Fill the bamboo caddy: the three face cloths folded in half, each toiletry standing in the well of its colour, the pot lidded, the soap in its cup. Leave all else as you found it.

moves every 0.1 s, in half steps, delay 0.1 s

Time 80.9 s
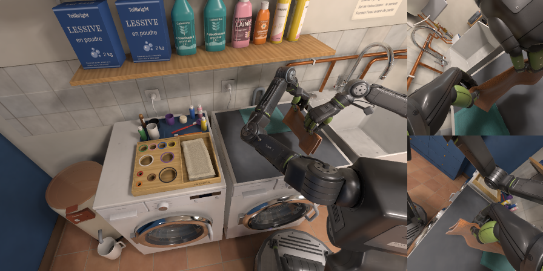C545 R615650405500600500401500484000t515546621i518561625m504559624r488556622l472558609e702618376 L607649444500600500401500484000t516454621i519438625m504441624r487445622l473443610e546642395

hold
hold
hold
hold
hold
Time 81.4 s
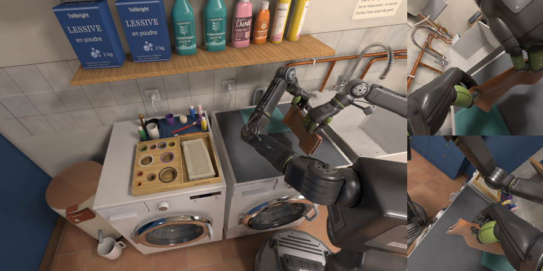C545 R615650405500600500401500484000t515546621i518561625m504559624r488556622l472558609e702618376 L607649444500600500401500484000t516454621i519438625m504441624r487445622l473443610e546642395

hold
hold
hold
hold
hold
B500501500
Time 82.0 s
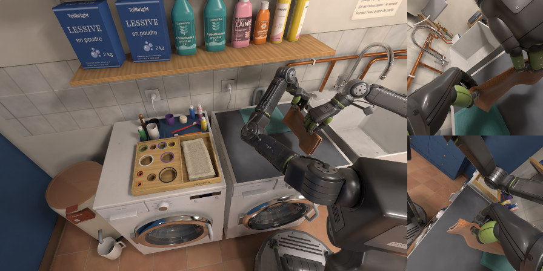C545 R615650405500600500401500484000t515546621i518561625m504559624r488556622l472558609e702618376 L607649444500600500401500484000t516454621i519438625m504441624r487445622l473443610e546642395

B498505500
B495512500
B491520500
B488528500
B485536500
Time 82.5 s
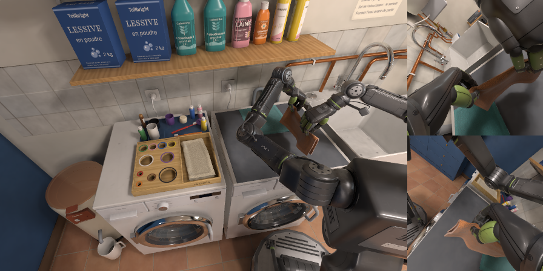C545 R609650404500600500401500484000t515546621i518561625m504559624r488556622l472558609e697618375 L601649443499600500401499484000t516454621i519438625m504441624r487445622l473443610e540642394

B482542500
B480548500
B479552499
B477555499
B476557500
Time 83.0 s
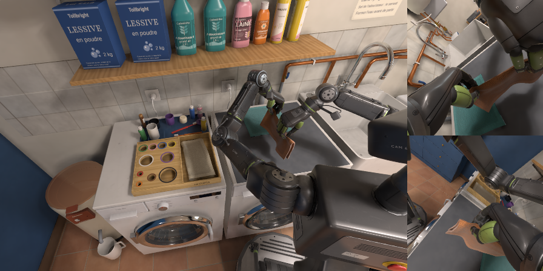C545 R578650399500600500401500484000t515546621i518561625m504559624r488556622l472558609e665618370 L569649438500600500401500484000t516454621i519438625m504441624r487445622l473443610e508642389

B476559500
B476559500
B476557500
B477554500
B479551500
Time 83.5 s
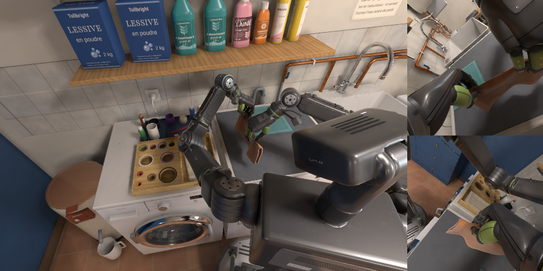C545 R546650394500600500401500484000t515546621i518561625m504559624r488556622l472558609e637618366 L538649433500600500401500484000t516454621i519438625m504441624r487445622l473443610e480642384

B481546500
B483540499
B485534499
B488528500
B492520500
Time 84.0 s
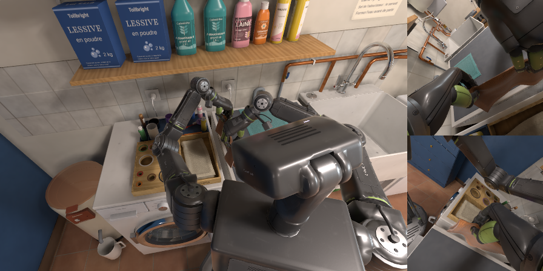C545 R522650390500600500401500485000t515546621i518561625m504559624r488556622l472558609e611618361 L514649429500600500401500484000t516454621i519438625m504441624r487445622l473443610e455642381

B495511500
hold
hold
hold
hold
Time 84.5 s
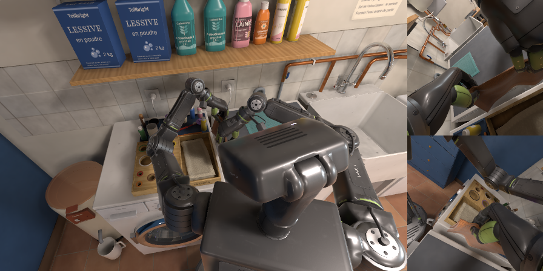C545 R519650389500600500401500485000t515546621i518561625m504559624r488556622l472558609e605618360 L510649428499600500401500484000t516454621i519438625m504441624r487445622l473443610e449642380

hold
hold
hold
hold
R503498497
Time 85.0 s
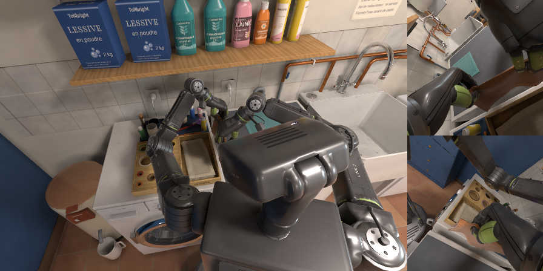C545 R518650389500600500401500485000t515546621i518561625m504559624r488556622l472558609e605618360 L509649428500600500401500484000t516454621i519438625m504441624r487445622l473443610e448642379

hold
hold
R497500497 L497500497
R495502496 L495502496
R491506495 L491506495
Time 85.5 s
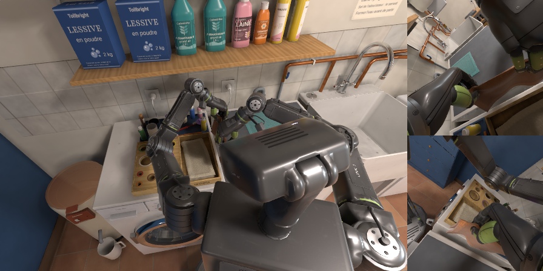C545 R517650389500600500401500484000t515546621i518561625m504559624r488556622l472558609e605618360 L509650428500600500401500484000t516454621i519438625m504441624r487445622l473443610e448642379

R488510493 L488512493
R483514494 L484516492
R479516493 L481516493
R477518492 L479518493
R477518494 L477518492
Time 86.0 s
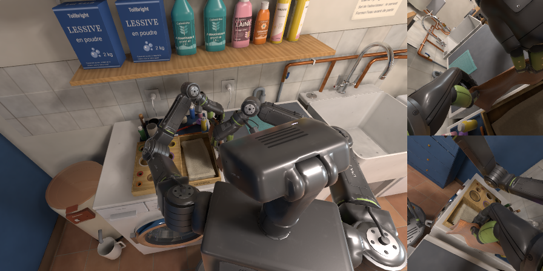C545 R512655388500600500401500484000t515546621i518561625m504559624r488556622l472558609e601620361 L504654427500600500401500484000t516454621i519438625m504441624r487445622l473443610e443645376

R477516494e482500502 L477518494
R477516492e480488503 L479516494
R477516492e485482501 L479516493
R477518492e480480501 L477516494
R477516494e480490501 L477516494
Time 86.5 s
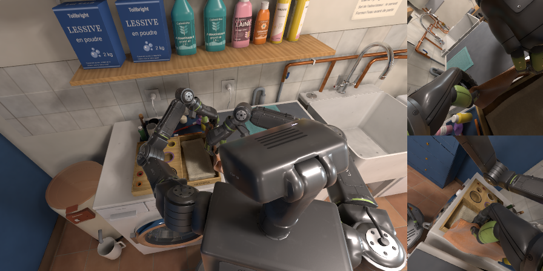C545 R505660387500600500401500484000t515546621i518561625m504559624r488556622l472558609e596617362 L497660426500600500401500484000t516454621i519438625m504441624r487445622l473443610e438648372

R477518494e480504501 L477518494498500499500
R477516492 L477514494
R477518492 L477518492
R477516494 L477516494
R477516494 L477516494
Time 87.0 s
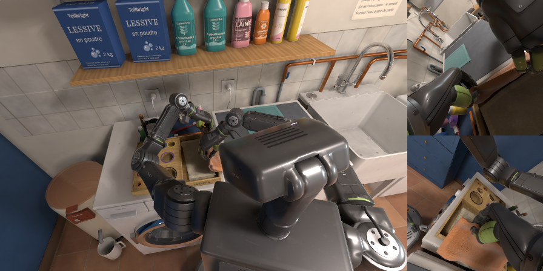C545 R498665386500600500401500484000t515546621i518561625m504559624r488556622l472558609e591618362 L491664425500600500401500484000t516454621i519438625m504441624r487445622l473443610e434649368

R477516492 L477516494
R477516492 L477516494
R475516493 L477516494
R475514493 L475516493
R479514493 L479514493
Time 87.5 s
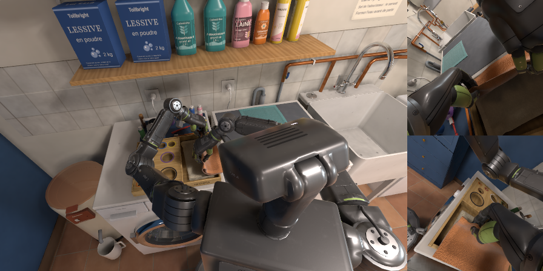C545 R491671385500600500401500484000t515546621i518561625m504559624r488556622l472558609e583622363 L483670424500600500401500484000t516454621i519438625m504441624r487445622l473443610e429650363

R483512494 L481510493
R486508493 L487508495
R491506495 L491506497
R495502496 L495502496
hold
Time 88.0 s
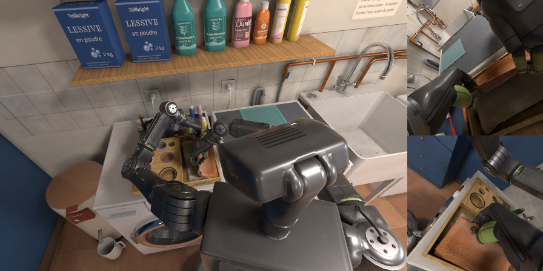C545 R487673384500600500401500485000t515546621i518561625m504559624r488556622l472558609e580623362 L479673423500600500401500484000t516454621i519438625m504441624r487445622l473443610e426651360

hold
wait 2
R499502497 L496500499
R492506499 L490502498
R487508500 L484506498
R485510499 L479510499
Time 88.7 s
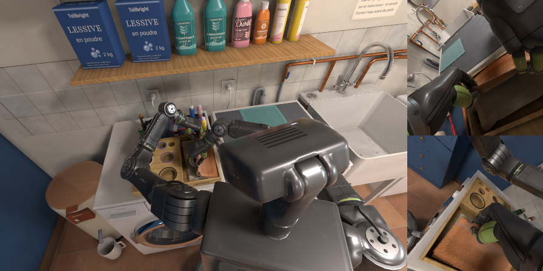C545 R485675384500600500401500484000t515546621i518561625m504559624r488556622l472558609e578624362 L477674423500600500401500484000t516454621i519438625m504441624r487445622l473443610e425651359

R484512498 L477512498
R484512496 L480510497
R485512495 L482512496
R485512495 L483514494
R487512495 L483514494
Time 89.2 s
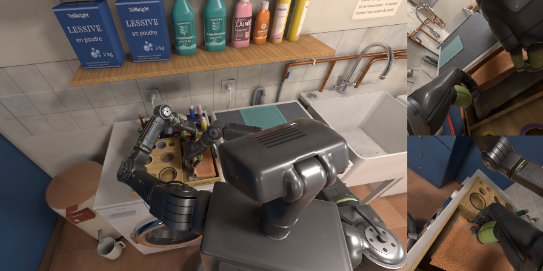C545 R480679384500600500401500484000t515546621i518561625m504559624r488556622l472558609e573627361 L471678423500600500401500484000t516454621i519438625m504441624r487445622l473443610e423651356

R487512495 L482514496
R489512496 L486512497
R493508495 L491510495
R498502495 L497504497
hold
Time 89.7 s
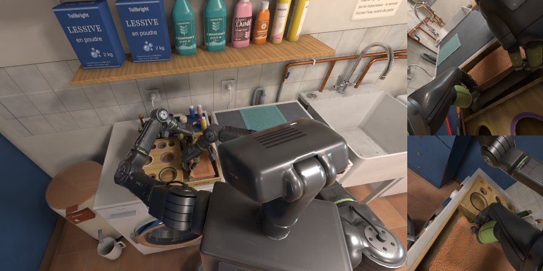C545 R477682384500600500401500484000t515546621i518561625m504559624r488556622l472558609e570629361 L468681422500600500401500484000t516454621i519438625m504441624r487445622l473443610e422651354

hold
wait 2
Rt503520490i502482494m501495498 Lt503480490i501518494m500506498
R501496498t503518491i502484494 L499496497t502483491i501517494
Rt502512495i501487496m500497499l500501500 Lt501489495i500514496m500504499r500499500l500499500
R499496497t499498500i499496498m500501500r500504500l500504500 L499494496t499503501i499506499m500500499r500495500l500495500
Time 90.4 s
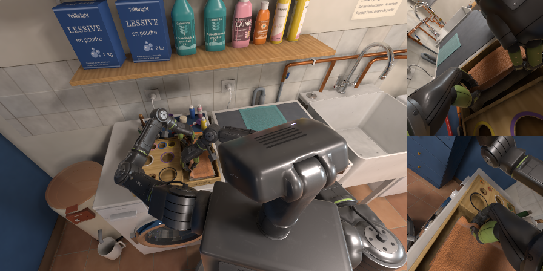C545 R477682384500600500401500485000t517545621i521560625m504559624r488556622l472558609e569629361 L467681423500600500401500484000t517454621i521439625m504441625r487445622l473443610e421651354

Rt498488503i500501500m500503501r500506500l500506500 L499494496t498513503i500501500m500497501r500493500l500494500
R501494496t498484503i500504500m500505501r500508500l500507500 Lt498516503i500497500m500494501r500492500l500492500
R501494498t499484503i500505500m500505501l500506500 L499496497t498516502i500495500
R501496498t500490501i500506500m500505500r500506500l500506500 Lt499509501i500495500m500496500r500495500l500495500
R501496496t500496500 L499494497t500504500i500496500m500497500r500496500l500496500
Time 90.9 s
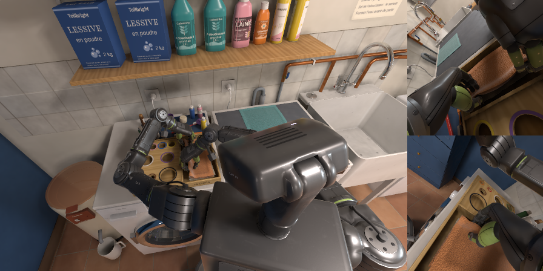C545 R477681384500600500401500485020t515529625i521564625m504564625r488564622l472566609e569629360 L467681422500600500401500484021t515472624i521436626m504436626r487436622l473434610e421651354

R501496496m500502500 Li500498500
R501496498
hold
hold
R499488497m500501500r500501500l500501500 L499490497t500501500i500499500m500499500r500499500l500499500
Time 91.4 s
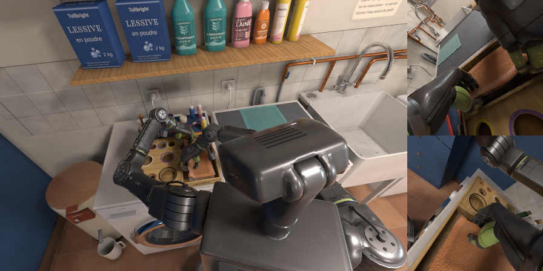C545 R476681384500600500401500485025t515527624i521567625m504567625r488567622l472569609e569628360 L467680422500600500401500484025t515473624i521433626m504433626r487433622l473431610e421651354

R497476497t500498500i500502500m500502500r500502500l500502500 L497484497t500503500i500497500m500497500r500497500l500497500
R498466495 L497478497i500497500
R499458496t500496500i500504500m500504500r500504500l500504500e491468501 L497474497t500505500i500495500m500495500r500495500l500495500
R503454497r500503500e497462501 L497468497i500496500m500496500r500496500l500496500
R511456500t500495500i500505500m500505500r500505500l501505500e502470501 L497464497t500505500i500495500m500495500r500495500l500495500
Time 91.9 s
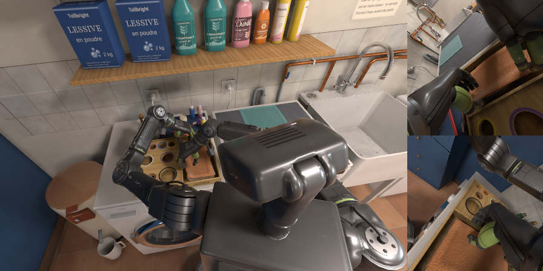C545 R476673384500600500401500485031t515524624i521570625m504570625r488571622l472572609e568624361 L466676422500600500401500484033t515477624i521429626m504429626r487428622l473427610e421649355

R533458503i500503500 L501464498t500505500i500495500m500495500r500495500l500495500
R557462508t500495500i500505500m500504500r500504500l500505500 L506466500t501505500i500495500m500496500r500496500l500495500
R569472510i500503500m500503500 L517468500t501506500i500495500m500495500r500495500l500495500
R571482509r500502500 L527468501i500496500m500496500r500496500l500496499
R567492509i500501500 L535472504t500506500i500495500m500494500r500494500l500495499
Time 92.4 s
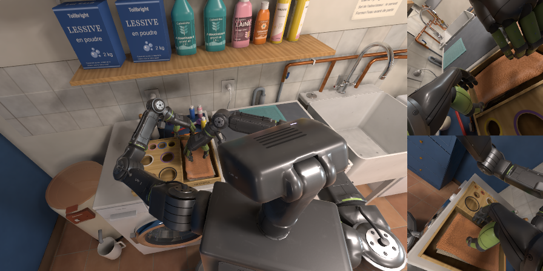C545 R490664386500600500401500485043t514518624i521576625m504576625r488576622l472579609e583618362 L468666422500600500401500484050t515485624i521421626m504421626r487420622l472418610e422646358

R561496507t501498500i500501500m500501500r500502500l500501500e546498502 L538476505i500496500l500496500
R559498506e545498499 L539482503t500506500i500494500m500494500r500494500l501496501
R561498507500498500500i500501500m500501500l500501500e547502498 L537488503l500496500e517500517
R563498508t500499500m500501500 L535492502t500505500i500495500m500495500r500495500l500496499
R562500510i500501500m500501500r500501500l500501500 L537494503t500505500i500495500m500495500r500495500l500496499
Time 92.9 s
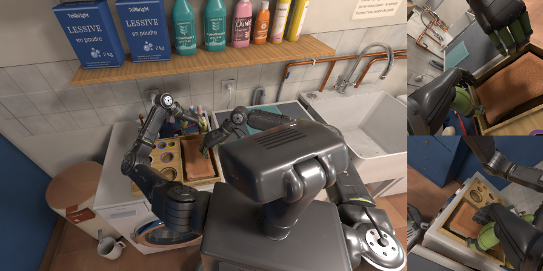C545 R505663388500600500401500484046t515516624i521577625m504577625r488578622l472580610e595618362 L477662424500600500401500484063t515492624i521414626m504414626r487413622l473412610e427647363

R563502508m500501500 L537500503t500505500i500495500m500495500r500495500l500494498
R563500508t500499500i500501500m500501500l500501500 L535498504t500505500i500495500m500495500r500495500l499493498
R565500508m500501500 L535496504t500504500i500496500m500496500r500496500l499494498
R563500508t500498500i500501500m500501500r500501500l500501500e543502488 L537498505t500506500i500495500m500495500r500495500l500494498
R566502507t500499500i500501500m500501500e543500486 L537500505
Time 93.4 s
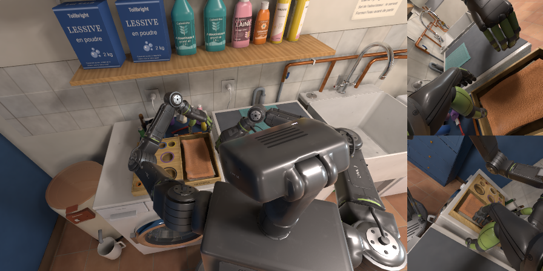C545 R524664391499600500401499484048t515515624i521578625m504579625r488579622l472581610e611620359 L488663426500600500401500484079t515500624i521406626m504406626r487405622l472405607e433648368

R566504507t500499500i500501500m500501500r500502500l501501500e544506484 L538500505t500505500i500495500m500495500r500495500l500496498
R565506508i500501500r500501500e542510483 L538500505t500503500
R565504508t500499500i500501500m500501500r500501500l500501500e538506484 L538498505t500505500i500495500m500495500r500495500l499495497
R568506507i500501500 L539500503
R568506507t500498500i500501500m500501500r500501500l500501500 L538502505t500504499i500496499m500495499r500495500l499494497
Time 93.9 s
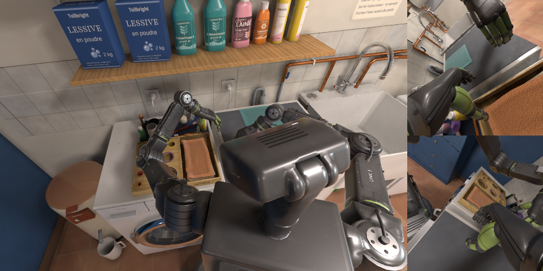C545 R543666394499600500401499484051t515514624i521580625m504580625r487580622l472582610e624622353 L498663428500600499401500484094t515508624i521398625m504399626r487398622l473402606e440649372

R565508508t500499500i500501500m500501500 L538504505
R563508508t500499500i500501500r500501500l500501500 L537504505502500501500t500503499i500497499m500496500r500496500l500494497
R556508505 L533502503
R545506505 L528500504t500502500l500498499
R535504504e514496490 L520502503t500501500m500499500
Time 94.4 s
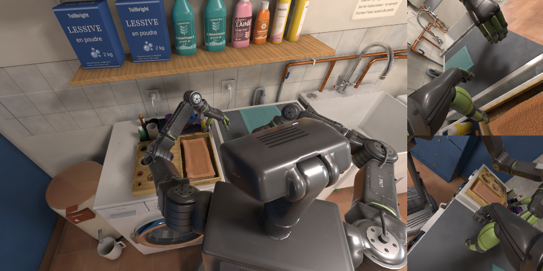C545 R558669396499600500401499484053t515513624i521581625m504581625r487581622l472583610e632625348 L508665430500600500401500484096t515512623i521395624m504394625r487393622l472396602e446649375

R525502502e508496495 L515502501
R513500500
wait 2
L501498496
hold
B502495500
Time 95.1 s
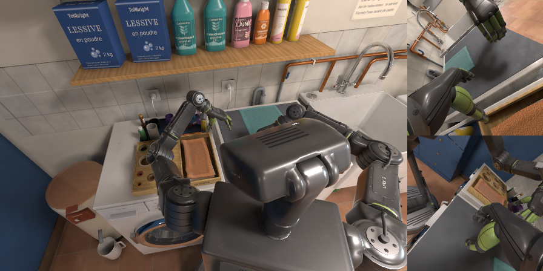C545 R562669396500600500401500484053t515513624i521581625m504581625r487581622l472583610e633625347 L509666430500600500401500484096t515512623i521395624m504394625r487393622l472395602e447650376

B507485500
B512474500
B515465500
B519456500
B522450500
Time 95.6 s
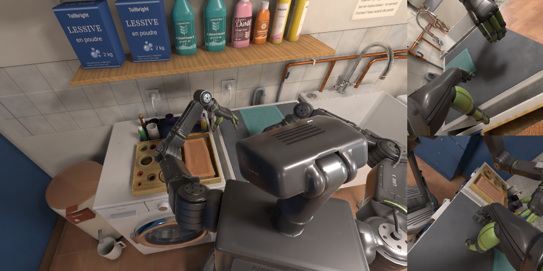C545 R572669399500600500401500484053t515513624i521581625m504581625r487581622l472583610e645625349 L520666432500600500401500484096t515512623i521395624m504394625r487393622l472395602e459650378

L499496497 B524445499
B525442499
B526441500
R501498496 B525443500
B524446499
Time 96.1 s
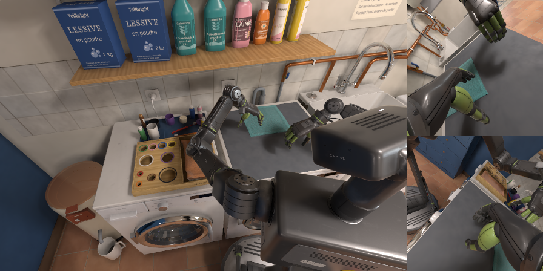C545 R609669405500600500401499484053t515513624i521581625m504581625r487581622l472583610e684625356 L557665439500600500401500484096t515512623i521395624m504394625r487393622l472395602e498650385

B522450499
B519456500
B515464500
B511474500
B507484500
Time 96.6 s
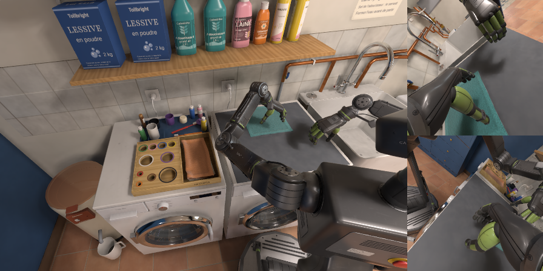C545 R636669409499600500401499484053t515513624i521581625m504581625r487581622l472583610e708624360 L584665443499600500401499484096t515512623i521395624m504394625r487393622l472395602e522650389

hold
hold
hold
hold
hold
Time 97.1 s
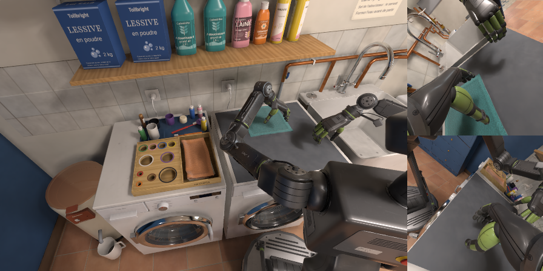C545 R637669409500600500401500484053t515513624i521581625m504581625r487581622l472583610e710624360 L585665443500600500401500484096t515512623i521395624m504394625r487393622l472395602e523650389

hold
hold
hold
L499498497
L500506500
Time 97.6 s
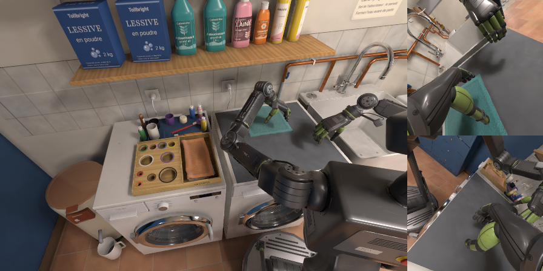C545 R638669409500600500401499484053t515513624i521581625m504581625r487581622l472583610e710625360 L586665444500600500401500484096t515512623i521395624m504394625r487393622l472395602e524650389

L501518504
L501530509
L500538511
L500540511501500498500
L501538509
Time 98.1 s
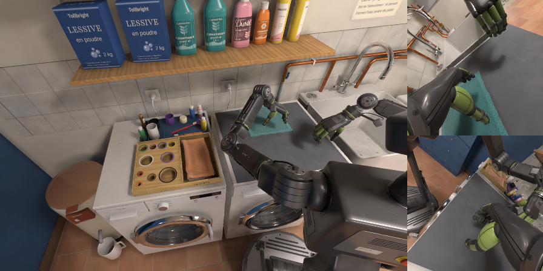C545 R638669409500600500401500484053t515513624i521581625m504581625r487581622l472583610e710625360 L586673446500600500401500484096t515512623i521395624m504394625r487393622l472395602e525653388

L499534508
L500532506501500498500
L501528504
L501522503
L500518500
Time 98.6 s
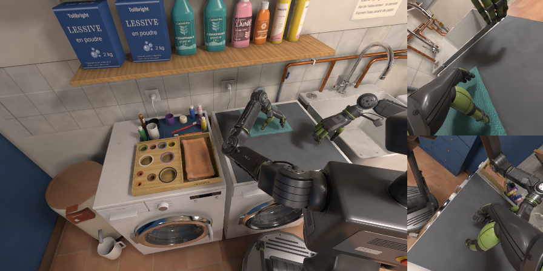C545 R638669409500600500401500484053t515513624i521581625m504581625r487581622l472583610e710624360 L586683449502600500401502484096t515512623i521395624m504394625r487393622l472395602e526656387

L501514498
L501512498
L501512498
L501510498
L501506496
